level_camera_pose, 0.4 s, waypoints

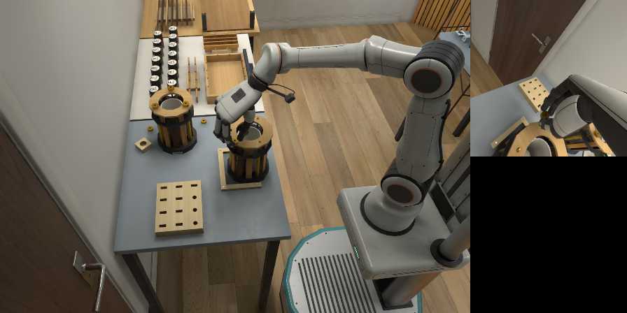R 1 877 800, -4 100 1, -88 -3 -47, 14, tips 21 46 177, 34 82 179, 9 81 178, -15 61 79, -31 59 72. Base. Camera 1950, 0 77 64, 100 0 0
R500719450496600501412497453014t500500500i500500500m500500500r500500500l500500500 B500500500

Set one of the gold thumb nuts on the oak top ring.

R520714454499600499423499436000t501514497i498491497m500495498l501500500
